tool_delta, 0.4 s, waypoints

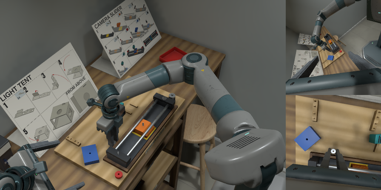R -118 1147 904, 0 100 0, 52 0 85, 21. L -211 830 568, 41 62 67, 55 41 -72, 128. Base. Camera 1983, 0 70 72, 100 0 0

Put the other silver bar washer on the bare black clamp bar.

R495496471500501500480 L500500500 B500500500
